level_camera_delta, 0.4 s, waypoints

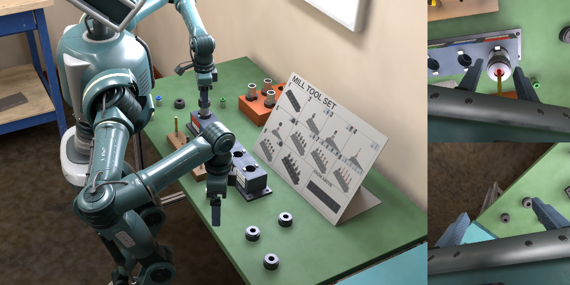R 9 985 1016, 0 100 -1, 8 1 100, 110. L -35 1055 1602, 0 100 1, -12 -1 99, 53. Base. Camera 2014, 0 61 79, 100 0 0

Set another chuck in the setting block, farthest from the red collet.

R500500500 L500490500500500500501 B500500500
